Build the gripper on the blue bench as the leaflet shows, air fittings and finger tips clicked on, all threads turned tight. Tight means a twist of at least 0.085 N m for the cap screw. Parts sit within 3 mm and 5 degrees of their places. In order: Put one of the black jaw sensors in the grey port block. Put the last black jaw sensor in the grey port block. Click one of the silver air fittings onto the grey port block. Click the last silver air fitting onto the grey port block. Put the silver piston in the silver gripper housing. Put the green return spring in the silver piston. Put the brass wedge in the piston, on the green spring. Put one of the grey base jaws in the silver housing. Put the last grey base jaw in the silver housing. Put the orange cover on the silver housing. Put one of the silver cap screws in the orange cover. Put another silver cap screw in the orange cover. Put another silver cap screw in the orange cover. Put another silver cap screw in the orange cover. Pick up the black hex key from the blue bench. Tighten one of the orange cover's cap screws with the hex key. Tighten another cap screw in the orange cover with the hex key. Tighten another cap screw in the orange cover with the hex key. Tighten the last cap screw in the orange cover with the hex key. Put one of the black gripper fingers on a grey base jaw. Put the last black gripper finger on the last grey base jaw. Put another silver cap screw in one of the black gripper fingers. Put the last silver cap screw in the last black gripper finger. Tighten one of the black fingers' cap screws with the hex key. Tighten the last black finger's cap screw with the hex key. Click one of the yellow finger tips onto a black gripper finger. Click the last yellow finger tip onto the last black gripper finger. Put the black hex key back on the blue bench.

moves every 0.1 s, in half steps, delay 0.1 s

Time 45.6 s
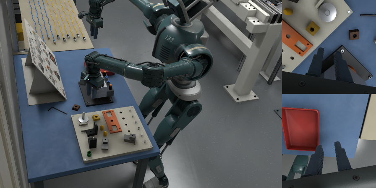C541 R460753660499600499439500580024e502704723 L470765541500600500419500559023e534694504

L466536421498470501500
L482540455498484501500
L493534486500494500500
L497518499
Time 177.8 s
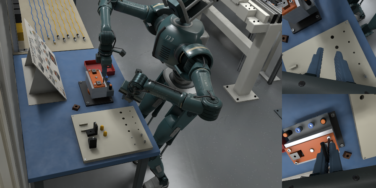C541 R482753572499600500535500406005e478688647 L513754532483588545591531473024e592706478

R500500500498386501500
R500500500500386500500
R500500500500384500500
R500500500500386500500
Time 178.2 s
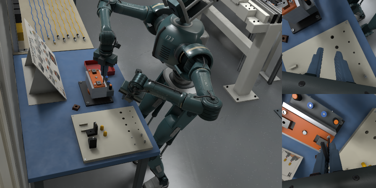C541 R482753572499600499594501467005e477692647 L513754532484588545591531473024e592706478

R501500502500386500500
R501500502500388500500e498508501
R500500500500386500500
R500500500500386500500
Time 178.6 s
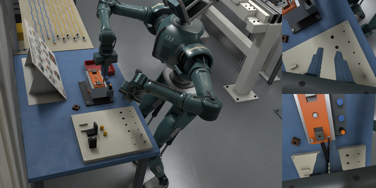C541 R482753572499600500586501550005e476695647 L513754532484588545591531473024e592706478

R500500500500384500500
R501500502500384500500
R500500500498386501500e498508501
R500502500500386500500
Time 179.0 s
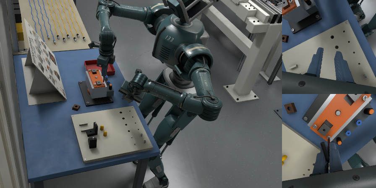C541 R482753572499600499517501599005e476698647 L513754532483588545591531473024e592706478

R500500500500386500500
R498500501500386500500
R498500501500384500500
R500500500500394500500e500502500
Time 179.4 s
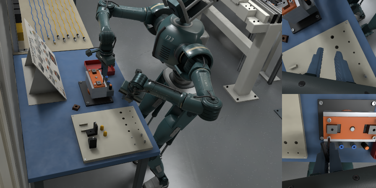C541 R482753572499600499435500576005e475700647 L513754532483588545591531473024e592706478

R500500500500434500500
hold
hold
R500500500500500500500
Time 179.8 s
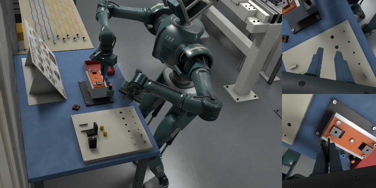C541 R482753572499600500411500545005e475701647 L513754532483588545591531473024e592706478

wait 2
R500504500
R500510500
R500514500
R500514500500506500500
R500510500500544500500
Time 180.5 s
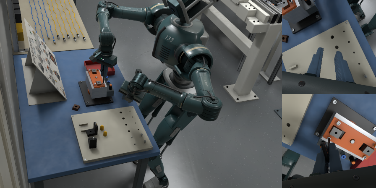C541 R482755572499600499411500545005e475702647 L513754532484588545591531473024e592706478

R500508500500588500500
R500504500500606500500
R500504500500608500500
R500504500500610500500
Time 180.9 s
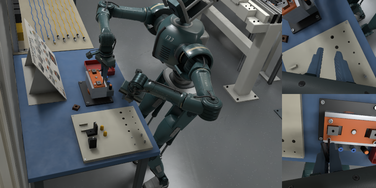C541 R482756572499600499446500584005e475701647 L514754532483588545591531473024e592706478

R500504500500612500500
R500504500500612500500
R500504500500610500500e502488499
R500504500499608498500
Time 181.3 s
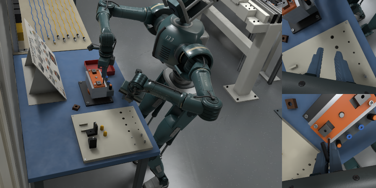C541 R482756572498600499526501596005e475700647 L514754532483588545591531473024e592706478

R500504500499610498500
R502504499502610499500
R502504499502610499500
R502504499500610500500
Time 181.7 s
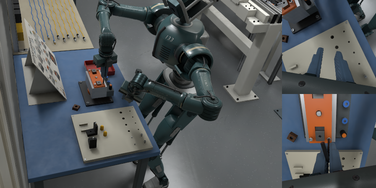C541 R482756572499600499589501546005e476698647 L513754532484588545591531473024e592706478

R500504500499610498500
R500504500499610498500e504484498 L500500500
R502504499500608500500
R502504499502608499500
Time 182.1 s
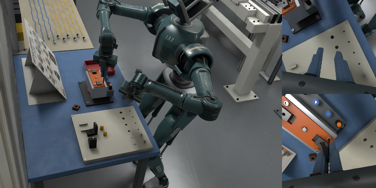C541 R482756572499600499594501465005e476695647 L513754532484588545591531473024e592706478

R500504500501610497500
R500504500499610498500
R502504499500610500500
R502504499500610500500
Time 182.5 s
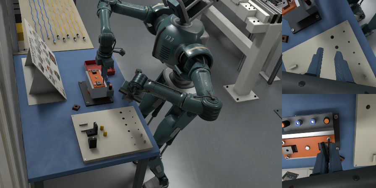C541 R482756572499600499538500408005e477692647 L514754532484588545591531473024e592706478

R500504500502610499500
R500504500501610497500
R500504500499610498500
R502504499500610500500
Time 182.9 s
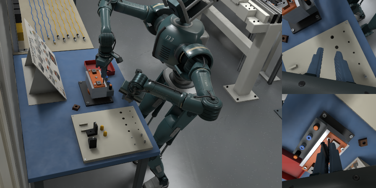C541 R482756572499600500457499410005e478689646 L514754532483588545591531473024e592706478

R502504499500602500500
R502504499500564500500
hold
hold
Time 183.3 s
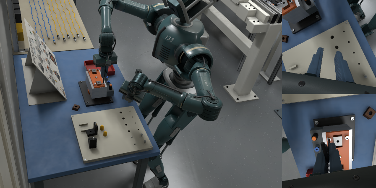C541 R482756572498600499410498457005e479686646 L514754532483588545591531473024e592706478

hold
R500494500499482498500
R502486499499458498500
R502486499500428500500e500500500
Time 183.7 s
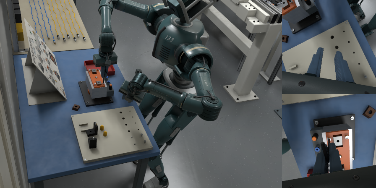C541 R482756572499600499412498453005e479686646 L513754532484588545591531473024e592706478

R500492500501400502500
R499498498500388500500
R499500498500388500500
R500500500498386501500
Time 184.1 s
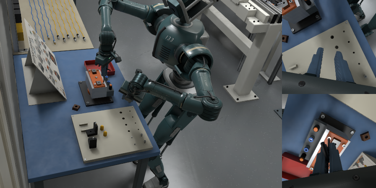C541 R482754572499600499462499408005e478688647 L514754532483588545591531473024e592706478

R500500500498386501500
R500500500500386500500
R500500500500388500500
R500500500500386500500e497510499
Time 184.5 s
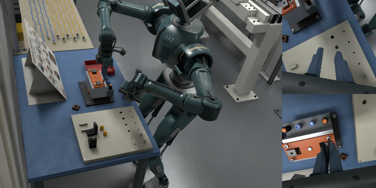C541 R482754572499600499546500411005e477692647 L513754532483588545591531473024e592706478

R500500500498386501500
R500500500498386501500
R501502502500386500500
R500500500500386500500
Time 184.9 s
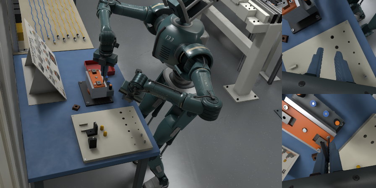C541 R482754572499600499597501478005e476695647 L513754532483588545591531473024e592706478

R500500500500388500500
R501500502500386500500
R500500500500384500500e499504503
R500500500500384500500
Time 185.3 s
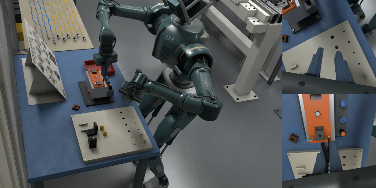C541 R482754572499600500580501560005e476698647 L513754532484588545591531473024e592706478

R500500500500386500500
R500500500500386500500
R500500500500388500500
R500500500498386501500
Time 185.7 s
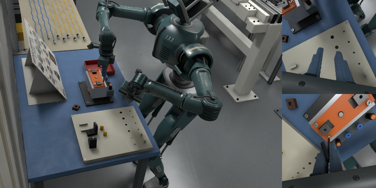C541 R482754572499600500506500600005e475700647 L513754532484588545591531473024e592706478

R498500501500386500500
R498500501500386500500
R500500500500394500500e500500500
R500500500500434500500
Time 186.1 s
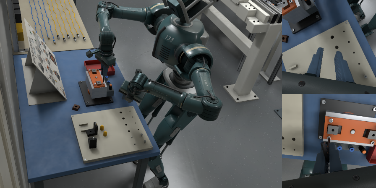C541 R482754572499600499427500568005e475702647 L513754532483588545591531473024e592706478

hold
hold
R500500500500500500500
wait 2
R500504500
